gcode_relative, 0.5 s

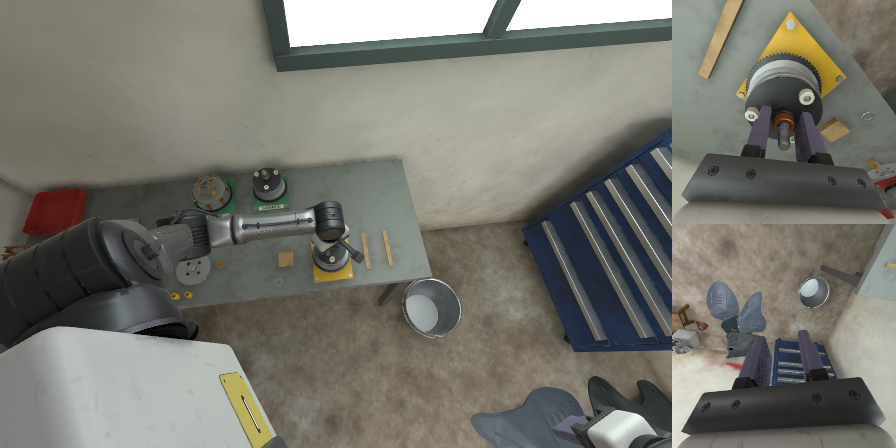R 400 -230 429, 0 0 -100, 16 99 1, 35. L 357 304 99, 0 0 -100, -100 -1 0, 32. Base. Head 54 65. Camera 195 49 899, 25 34 -91, 81 -58 0

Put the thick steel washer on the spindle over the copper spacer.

T2 G91 G1 X-12.7 Y1.8 Z50.9 A0.0 B-0.1 C-1.5 S38.9
